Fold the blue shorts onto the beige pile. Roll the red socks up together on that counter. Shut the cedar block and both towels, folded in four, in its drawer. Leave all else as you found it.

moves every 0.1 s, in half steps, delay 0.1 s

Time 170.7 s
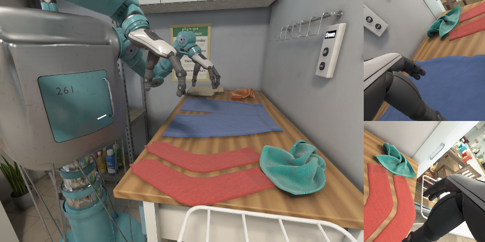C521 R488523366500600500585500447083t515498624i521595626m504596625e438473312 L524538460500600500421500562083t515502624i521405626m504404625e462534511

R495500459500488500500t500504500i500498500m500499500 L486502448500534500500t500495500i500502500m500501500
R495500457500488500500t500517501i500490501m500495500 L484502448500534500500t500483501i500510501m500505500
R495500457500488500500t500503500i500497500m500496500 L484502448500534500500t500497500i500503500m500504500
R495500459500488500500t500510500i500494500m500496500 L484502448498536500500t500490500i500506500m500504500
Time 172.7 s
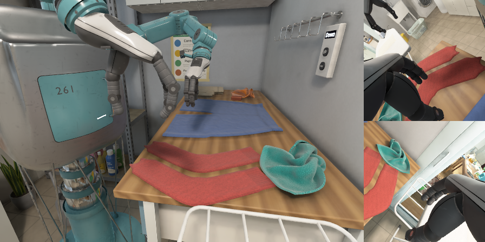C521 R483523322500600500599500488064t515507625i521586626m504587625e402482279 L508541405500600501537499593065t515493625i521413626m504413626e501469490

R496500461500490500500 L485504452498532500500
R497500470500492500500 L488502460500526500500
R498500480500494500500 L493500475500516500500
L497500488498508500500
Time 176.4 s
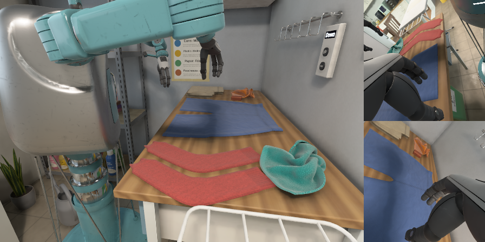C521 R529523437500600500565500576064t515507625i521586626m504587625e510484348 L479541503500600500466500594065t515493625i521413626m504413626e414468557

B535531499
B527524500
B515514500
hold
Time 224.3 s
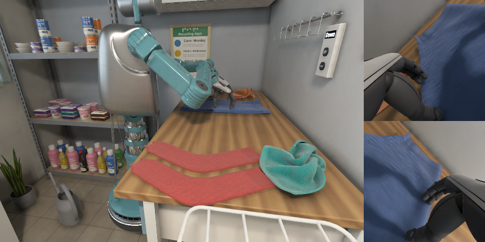C521 R555574496500600500598500481066t515506624i521587625m504588625e513541431 L565574546500600500402500519067t515494625i521412625m504412626e490529603

R500508500 L500508500
R500504500 L500502500
hold
L500500500
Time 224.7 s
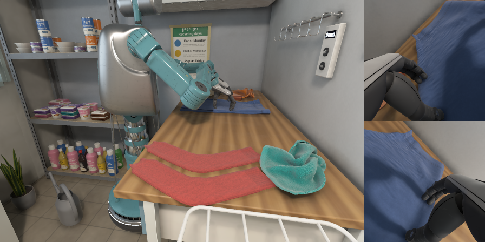C521 R555575496500600500598500481066t515506624i521587625m504588625e512542431 L565575546500600500402500518067t515494625i521412625m504412626e490529603

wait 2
R500504500 L500504500
R500506500 L500506500
R500508500 L500508500
R500508500 L500508500
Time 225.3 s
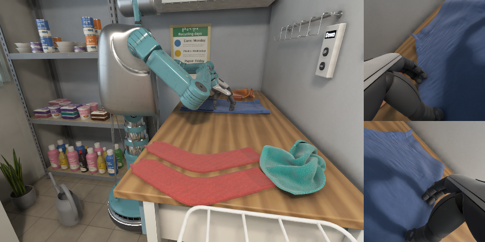C521 R555576496500600500598500481066t515506624i521587625m504588625e512542431 L565576546500600500402500518067t515494625i521412625m504412626e490530603

R500506500 L500508500
R500506500m499500501 L500508500
L500510500
hold
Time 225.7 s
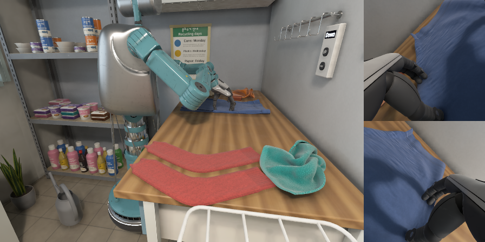C521 R555577496501600500598499481066t515506624i521588625m504588625e512542431 L565577546500600500402500519067t515494625i521413625m504413625e490530603

L500508502502498502500
Rt501500500
R500506498500500502500
Lm499499500
Rt501504500i500497500m500497500 Lt500498500i500503500m499503500
Rt500506500i500495500m500495500 Lt500496500i500505500m500505500
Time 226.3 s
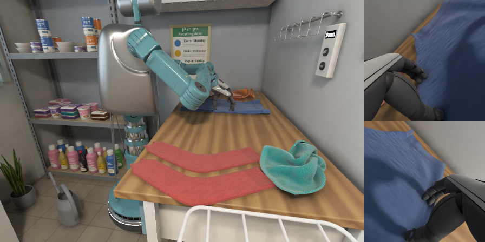C521 R555577496501600500598499482065t515507624i521587625m504587625e512542431 L565577546500600500402500518066t515494625i521413625m504413625e490530603

Ri500495500 Li500505500
R500508500t500506500i500495500m500495500 L498510502t500496500i500505500m500505500
Ri500495500m500495500 Lt500496500i500505500m500505500
Rt500505500i500495500m500495500 Lt500496500i500505500
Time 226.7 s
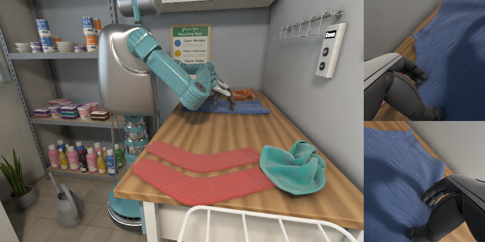C521 R556577496501600500598499482056t515511624i521582625m504583625e512542431 L565577546500600500402500518060t515492624i521417625m504417625e490530603

Rt500505500i500495500m500495500 Lt500496500i500505500m500505500
Ri500495500m500495500 Lt500495500i500505500m500505500
Rt500505500i500495500m500495500 Li500505500
R498508500i500495500m500495500 Lt501495500i500505500m500504500
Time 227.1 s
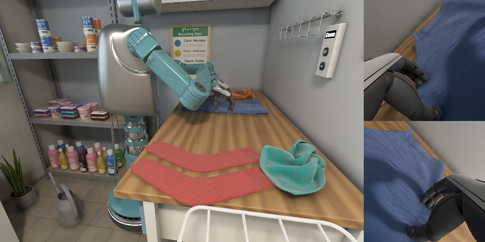C521 R556577496500600500598500482050t515513624i521578625m504578625e512542431 L565577546500600500402500518054t515490624i521421625m504421625e490530603

Rt500505500i500495500m500495500 Lt501495500i500505500m500504500
Ri500495500m500495500 Li500505500m500504500
R500508498t500505500i500495500m500495500 Lt500495500i500505500m500504500
Ri500495500m500495500 Lt500495500i500505500m500504500
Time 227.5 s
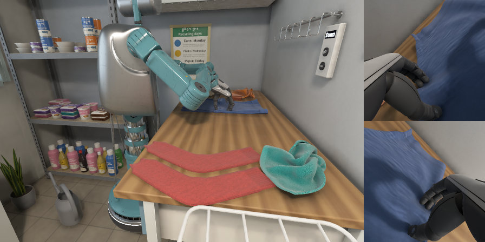C521 R555577496500600500598500482044t515515624i521574626m504574625e512542431 L565577546500600500402500518048t515488624i521425625m504425625e490530603

Rt500505500i500494500m500495500 Lt500495500i500505500m500504500
Rt500505500i500494500m500495500 L500508502t500495500i500506500m500504500
Rt500506500i500494500m500495500 Lt500494500i500506500m500504501
Ri500493500m500495500 L500510502i500506500m500504501
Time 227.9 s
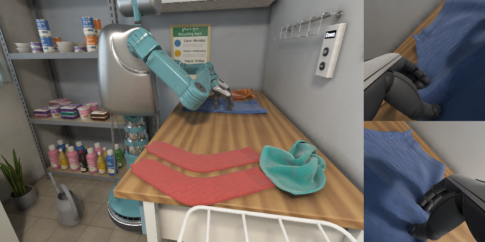C521 R556577496500600500598500482037t515517625i521569626m504569625e512542431 L565577546500600500402500518041t515485625i521429626m504429625e490530603

Rt501506500i500493500m500495500 Lt500494500i500507500m500505500
R498508500t501507500i500492499m500495500 Lt500494500i500507500m500506500
Ri500492499m500495500 Lt500494500i500507500m500506500
Rt500507499i500492499m500495500 Lt500493500i500508500m500505500
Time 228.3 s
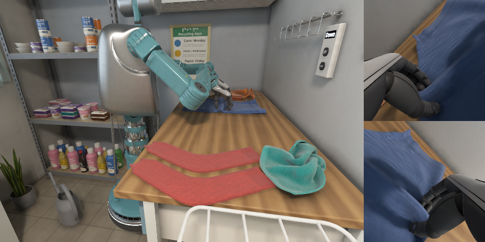C521 R555577496500600500598500481027t515521625i521563626m504563625e512542431 L565577546500600500402500518032t515482625i521435626m504435626e490530603

Rt500508499m500495500 Lt500493499i500508499m500506499
Ri500493499m500495500 Lt500492500i500509499m500506500
R500506498i500493500m500495500 L498510502t500492500i500509499m500505500
Rt500501500m500495500 Lt500493500m500505500
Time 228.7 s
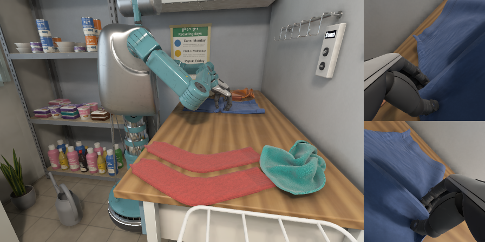C521 R555577496500600500598500482018t515525625i521558626m504557625e512542431 L565577546500600500402500518020t515477625i522442626m505441626e490530603

R500508498i500493499m500495500 Lt500492499i500508499m500505500
Ri500491499m500494500 Lt500496499i500508499m500505500
Ri500492498m500494499 Li499508498m500506499
Rm500494499 Li499503499m500506499
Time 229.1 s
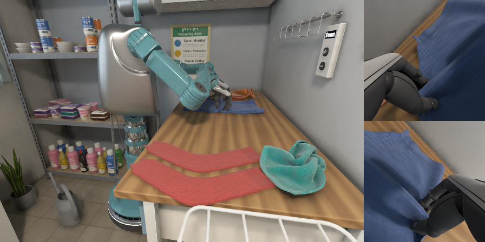C521 R556577496500600500598500481014t515523625i521552626m505552626e512542431 L565577546500600500402500518014t515475625i522448626m505445626e490530603

Rt500505499 L500508502m500506499
R498508500t501518496i499491496m500495497 Lm500506500
Rt503531490i498483492m500491495 L500510502t500495499m500501499
Rt504540484i497477488m501488493 Lt501481496i499510496m500505497
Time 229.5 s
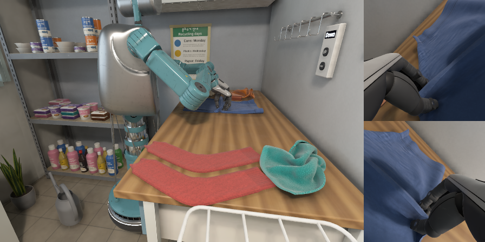C521 R555577496500600500598500482007t516527624i521549625m504549625e512542431 L565577546500600500402500518012t515476625i521448626m504449626e490530603

Lt503468489i498519491m500509494
Ri498478488 Lt505459483i497525487m501513493
Rt503536485i497477488m503489495 Lt505463484
Rt503536484i497476487m503488494 Lt505463484
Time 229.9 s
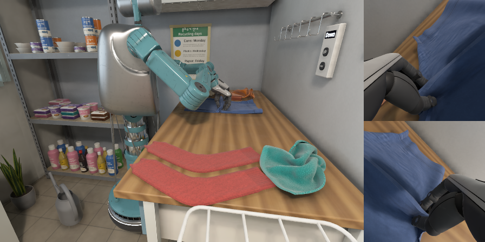C521 R555577496500600500598500482003t516530624i521548625m502548624e512542431 L565577546499600500402499518004t515471624i521453624m502451624e490530603

Rt503537484 Lt505462484i497522488m503511495
Rm502487493 Lt505462483
R500508498 Lt505461483i497523487m503512494
Lm501513493
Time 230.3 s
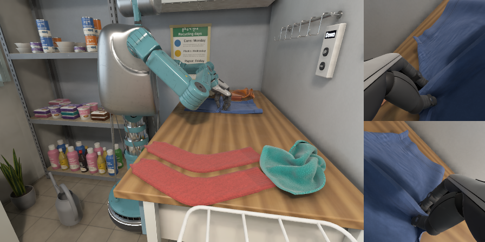C521 R555577496500600500598500481002t516530624i521548625m504548625e512542431 L565577546499600500402499518003t515470624i521453625m504451625e490530603

Rt503538483m502487493
hold
Li497524487
L500508502
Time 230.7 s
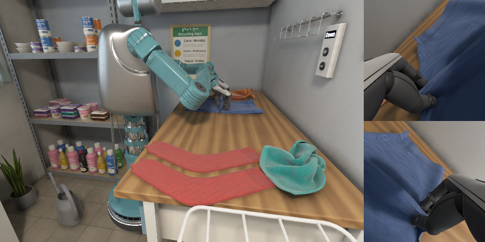C521 R555577496500600500598500482002t516530624i521548625m503547625e512542431 L565577546499600500402499518003t515470624i521453625m505451625e490530603

hold
L502510504t505460482m500513493
hold
hold
Lm500513493
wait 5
R498508498
hold
hold
Lt505459482
hold
hold
Lm500514492
hold
hold
R500504498 L500506502
R500498496 L500500504
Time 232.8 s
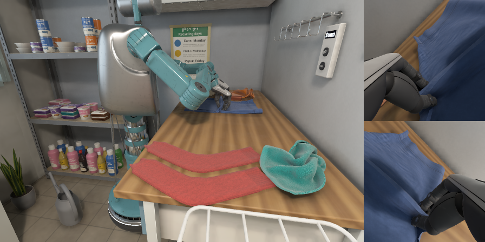C521 R555577496500600500598500482002t516530624i521548625m503547625e512542431 L565577546499600500402499518003t515471625i521453624m505452625e490530603

R500488496 L500488504
R498478496 L500478502
R500470498t503539483 L500470502500502498500
R500466498 L502466502
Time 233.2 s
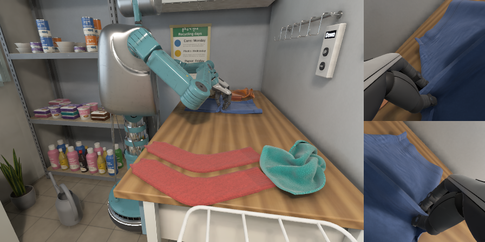C521 R555573496500600500598500482002t516530624i521548625m503547626e513541431 L564574546499600500402499518003t515470625i521453625m505452626e491529603

R500464498 L502462502500500498500
R500460498502500496500 L500460502
R498458498505500492500 L500456502502500496500
R498454498505500491500 L500452502503500494500
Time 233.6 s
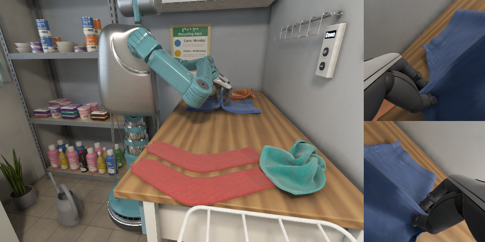C521 R555565496502600501598499482002t516531625i521548625m503548626e515539431 L565566546501600500402501518003t515470625i521453625m505452626e492526604

R500450498507500489500 L502448504503500492500
R500448500507500489500e511482493 L502446504503500492500
R498444500507502489500 L502442504503500494500
R498442500507502489500 L502442504503500494500e509468509
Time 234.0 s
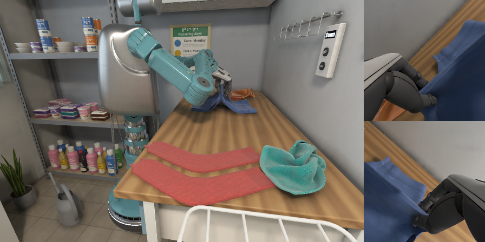C521 R555554496510599506598492481002t516531625i521548625m503548626e517536430 L565555546506600502402505518003t515470625i521453625m505452626e493521606

R500452500505500491500 L502450504503500494500
R500464500505500494500 L502462504
R500480500 L502478504
hold
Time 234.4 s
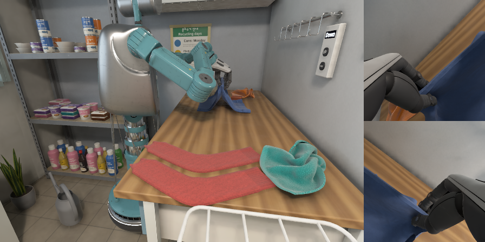C521 R556545496515598511597487480002t516531625i521548625m503548626e518534431 L565545547509600503402508519003t515470625i521453625m505452626e494517607

R500500498
L500500502
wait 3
R500498498500500498500 L502498502500500498500
R502486498500500496500 L502484502500500496500
R502470500503502492500e513474493 L502468504503502494500
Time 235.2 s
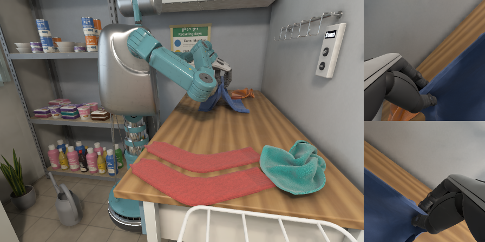C521 R556544496516598511597486480002t516531625i521548625m503548626e519534431 L565544546510599503402509519003t515470625i521453625m505452626e495517607

R502452504507502489500e525448489 L503450506503502490500
R503440506508502487500e530434487 L505438511503500488500
R505438511508502485500e529434495 L506436515503500488500
R506440517510504485500e526438501 L508438519503502488500
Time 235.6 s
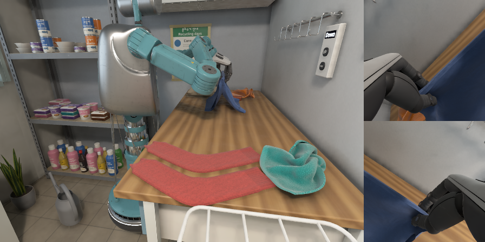C521 R557533497525596515595479478002t516531625i521548625m503548626e524522429 L566534548517598505403515520003t515470625i521453625m505452626e495511608

R506446521510504485500e523448509 L506446521503502488500
R507452523510502485500e519456512 L507450523504500486500
R507460525510502487500e516468516 L507458525506500487500
R509466527510502487500e514476520 L509464529505502489500
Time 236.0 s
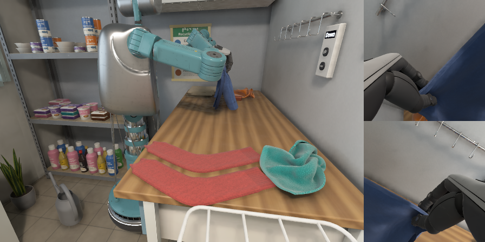C521 R558523502535591520592470474002t516531625i521548625m503548626e529512432 L568523552525596508405523521003t515470625i521453625m505452626e494507611

R510472533509502491500e515484528 L510472533505502492500
R511474542511500495500 L511476542507500495500
R513478548510500497500 L513478550507500495500
R514480554510500497500 L514478556507500495500
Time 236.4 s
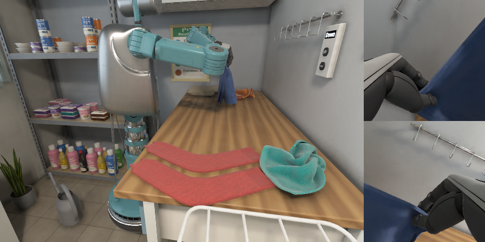C521 R561517510540588526590467471002t516531625i521548625m503548626e532510439 L570517560531594512407528523003t515470625i521452625m505452626e492505616

R513484560510500497500 L513484560507500495500
R515486562510500497500 L515488564507502495500
R513492560510500499500 L513494562506502497500
R512496558508500499500e505496543 L511498560506500497500
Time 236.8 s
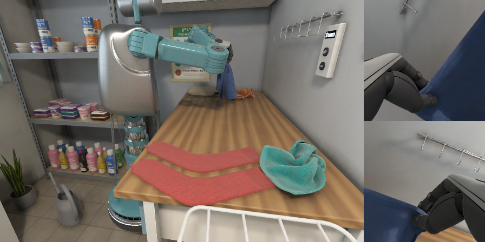C521 R564514523541585532590468469002t516531625i521548625m503548626e534510451 L573513573534593515408530525003t515470625i521452625m505452626e488504622

R512498556508498499500e503494541 L512500558506500497500
R512498556506498501500 L512500558506498499500
R512500556506498503500 L512500558506498501500
R512500556506498501500 L512500556506500501500
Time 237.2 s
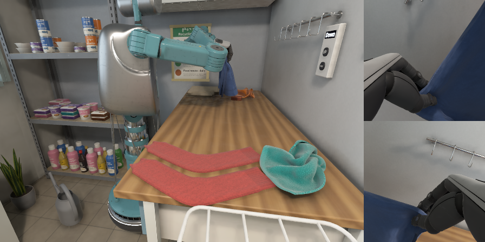C521 R566513535540584536590471468002t516531625i521548625m503548626e534509460 L575513585535592520408530525003t515470625i521452625m505452626e485503626

R510498555506498501500 L512500558506500501500
R510498555506498501500 L512502558506500501500
R512500556506498501500 L512502558506498501500e486490515
R512500556506498501500 L512502558
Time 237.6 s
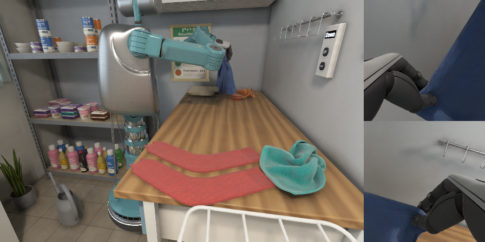C521 R569514548539583540591473468002t516531625i521548625m503548626e533509470 L578513598534591524408528526003t515470625i521452625m505452626e482502629

R512500556506498501500e493490542 L512502558506500501500
R512500558506498501500e493488543 L511502560506500501500
R512500558506498501500 L511502560506500501500
R512500556506498501500 L511502560506500501500
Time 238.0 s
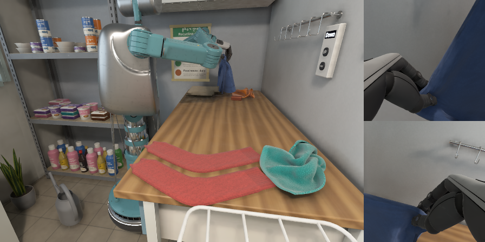C521 R571514559537583542591475468002t516531625i521548625m503548626e531507479 L580513609533591526407526527003t515470625i521452625m505452626e480501631

R510500555506498501500e489486543 L511502560506498501500
R510502555506498501500e492468537 L512502556506498501500
R509502545e493464529 L511504548
R507500531504500500500e496468520 L508504535504500498500
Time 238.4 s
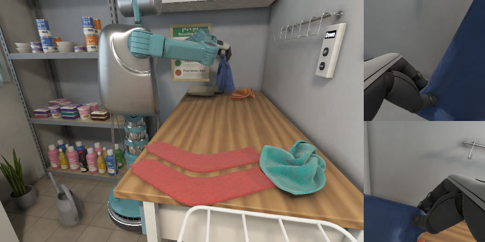C521 R573514571536581545592477469002t516531625i521548625m503548626e529501487 L582514621533590530407525527003t515470625i521452625m505452626e479500632

R504498517 L504502519
R502498504 L501502508
hold
hold
